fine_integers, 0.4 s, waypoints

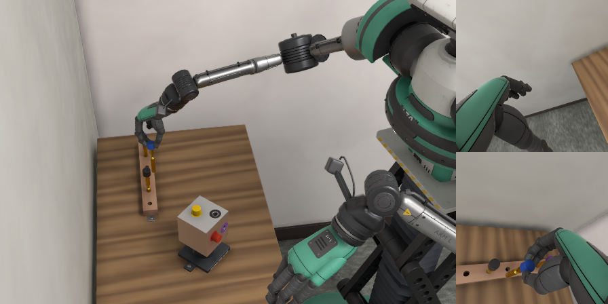R 572 -443 980, 4 11 -99, 73 -69 -4, 13, tips 15 32 124, 23 62 125, 6 60 125, -10 43 56, -22 41 51. L 487 295 1240, -1 -1 -100, -100 -5 1, 96, tips 15 12 123, 21 -106 124, 4 -106 125, -13 -107 122, -28 -104 102. Base. Camera 819 812 2076, -26 -70 -67, -94 35 1
57206,-44258,97981,-28094,-12042,-1262,1344,1508,3238,12406,2336,6176,12504,638,5987,12516,-999,4292,5585,-2194,4144,5087,48688,29500,124024,22742,-21550,7,9600,1506,1200,12308,2108,-10565,12424,400,-10618,12530,-1253,-10691,12154,-2812,-10437,10222,0,0,0

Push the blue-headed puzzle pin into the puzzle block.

51002,-40732,98377,-26211,-7612,-4789,0,1634,5124,11722,2175,5192,12154,594,5088,12110,-1017,4338,5568,-2155,4137,5081,48630,29504,124048,22750,-21553,11,9600,1506,1200,12308,2108,-10564,12424,400,-10618,12530,-1253,-10691,12154,-2812,-10436,10222,3,-7,2
